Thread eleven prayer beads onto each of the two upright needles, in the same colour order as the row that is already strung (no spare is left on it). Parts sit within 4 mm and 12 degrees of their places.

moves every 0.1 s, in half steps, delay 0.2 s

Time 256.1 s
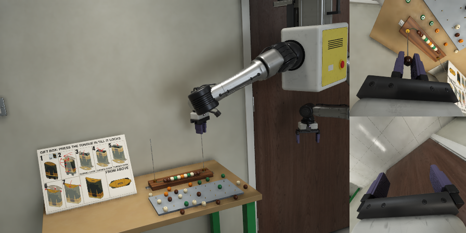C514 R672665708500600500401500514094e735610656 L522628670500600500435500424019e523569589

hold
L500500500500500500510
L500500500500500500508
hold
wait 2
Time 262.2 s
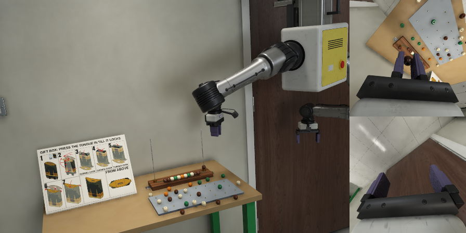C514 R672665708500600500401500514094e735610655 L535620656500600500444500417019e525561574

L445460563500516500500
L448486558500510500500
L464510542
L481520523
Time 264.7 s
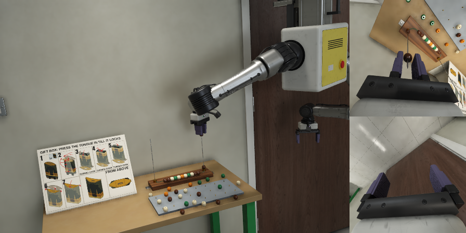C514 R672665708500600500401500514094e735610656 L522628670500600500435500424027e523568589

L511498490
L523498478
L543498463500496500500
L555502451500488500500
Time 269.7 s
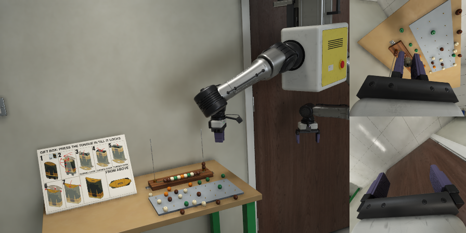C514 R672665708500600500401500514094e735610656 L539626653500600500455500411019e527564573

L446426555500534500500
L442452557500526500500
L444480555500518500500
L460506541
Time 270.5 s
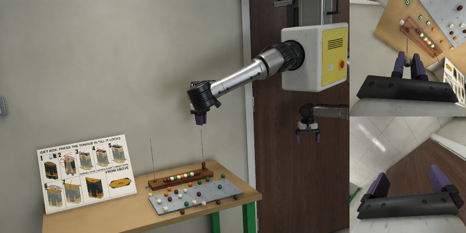C514 R672665708500600500401500514094e735610656 L523616669500600500435500424019e521564587

hold
L500512500
L502524500
L502528500
L502524500
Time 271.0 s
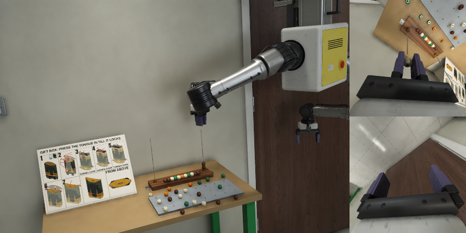C514 R672665708500600500401500514094e735610656 L523618669500600500435500424019e522565588

L500526500
L498528500
L500532500
L502530500
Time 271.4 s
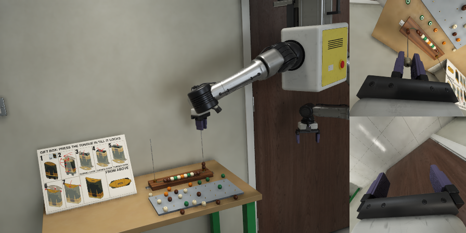C514 R672665708500600500401500514094e735610656 L523623669500600500435500424019e522567588

L500520500
hold
hold
hold
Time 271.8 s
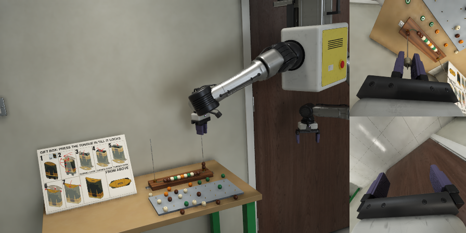C514 R672665708500600500401500514094e735610656 L523628669500600500435500424019e523569589

L500498500500500500510
L500500500500500500508
L500500500
hold
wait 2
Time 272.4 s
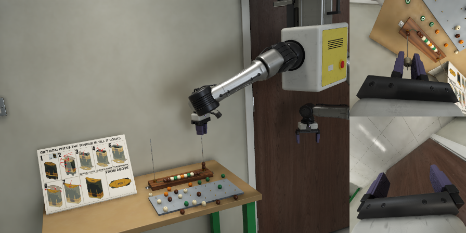C514 R672665708500600500401500514094e735610656 L523628669500600500435500424028e523569588

L507498493500500500507
L518498483
L532500469500504500500
L547500452500508500500
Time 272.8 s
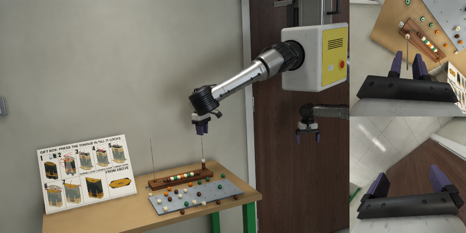C514 R672665708500600500401500514094e735610656 L524628668500600500435500424027e523568587

L536520442500514500500
L503554437500522500500
L475584445500526498500
L467598458500528500500
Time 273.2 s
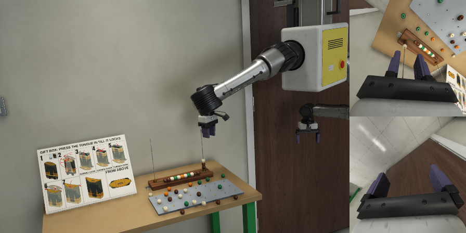C514 R672665708500600500401500514094e735610656 L530635655500600500426500433034e526566578

L476606473500528500500e509526505
L485610484500528500500e507534517
L490608489500526500500
L495598495500524500500
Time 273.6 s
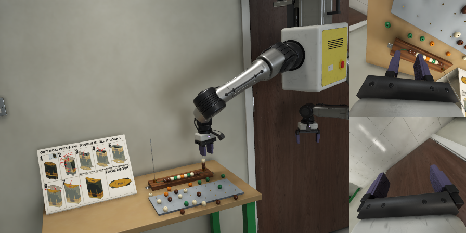C514 R672665708500600500401500514094e735610656 L525655650500600500415500447034e528571577

L498578498500516502500
L498556500500508502500
L498532500
hold
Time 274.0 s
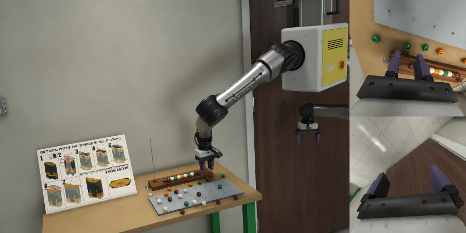C514 R672665708500600500401500514094e735610656 L525672649500600500409500458034e530580582

L500502500
hold
hold
L500510500
L500522500
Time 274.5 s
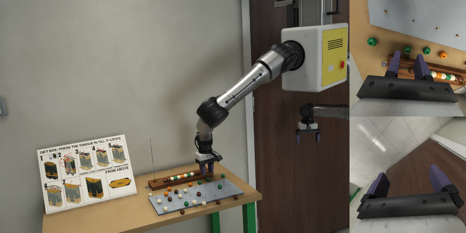C514 R672665708500600500401500514094e735610656 L524674649500600500409500458034e530580583

L502534500
L502540500500502500482
L502538500
L502528500500500500500
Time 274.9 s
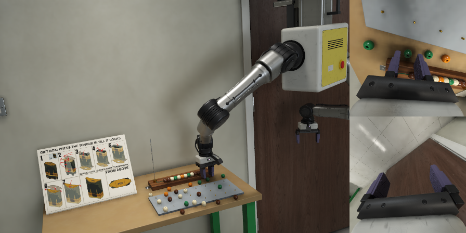C514 R672665708500600500401500514094e735610656 L525681649500600500409500459034e532584585

L500514500
hold
hold
hold
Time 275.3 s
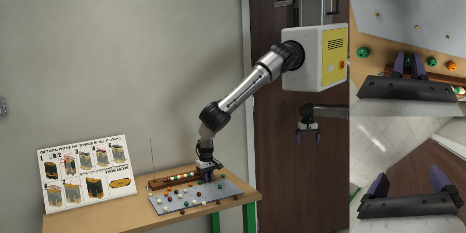C514 R672665708500600500401500514094e735610656 L525684649500600500409500459019e533586586

L500500500500500500496
L500498500
L500484500
L500468500
L498444500500496500500
L498424500500492500500
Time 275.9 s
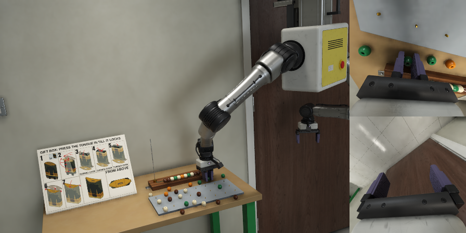C514 R672665708500600500401500514094e735610656 L525680649500600500409500459019e532584585

L499406504500486500500e480448475
L499396508500482498500
L498390512500480498500
L500390510500480498500
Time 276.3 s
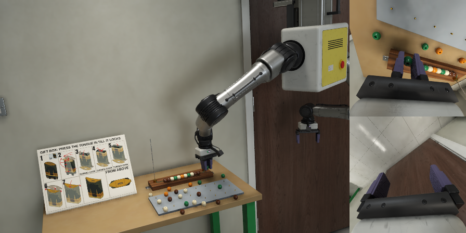C514 R672666708500600500401500514094e735610656 L524659650500600500414500449019e528575580

L500390510500480500500
L498390512500480500500
L498390516500480500500
L497392521500480498500
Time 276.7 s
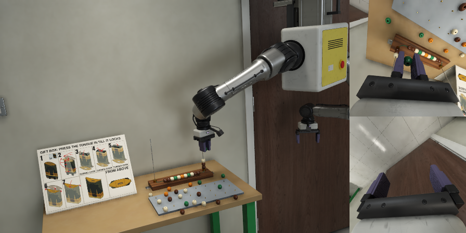C514 R672666708500600500401500514094e735610656 L524636653500600501422500437019e526565575

L497394531498480498500
L496404543500482500500
L493436560500484500500e482500551
L492474568500488500500e484516565
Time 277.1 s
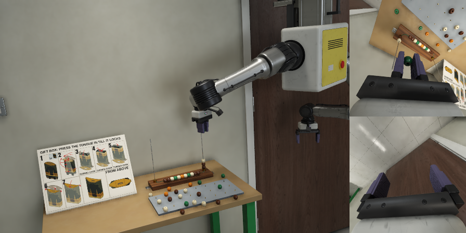C514 R672665708500600500401500514094e735610656 L523617658500600500431500428019e523560577

L495504557e490522556
L497518533500498500500e497518533
L500518512
hold
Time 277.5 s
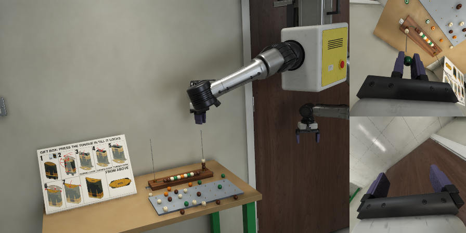C514 R672666708500600500401500514094e735610656 L522616670500600500435500424019e521563588

hold
hold
L499512496
L499526496
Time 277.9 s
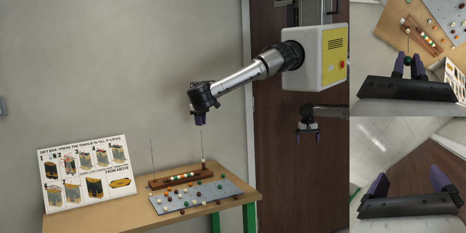C514 R672665708500600500401500514094e735610656 L522616670500600500435500424019e521564588

L500528498
L500524500
L500524500
L500528500
